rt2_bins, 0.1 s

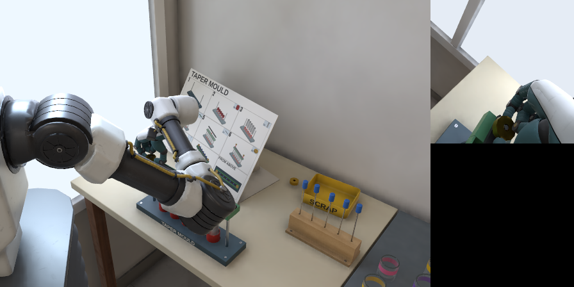R 414 -330 947, -1 0 -100, 68 73 -1, 13, tips 17 27 106, 18 66 108, 7 43 72, -10 40 64, -21 39 58. Base. Camera -649 -319 1729, 81 -15 -56, -17 -98 1

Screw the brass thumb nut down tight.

0 128 128 128 128 128 92 255 128 129 128 128 127 128 128 128 127 128 128 127 128 128 128 128 128 128
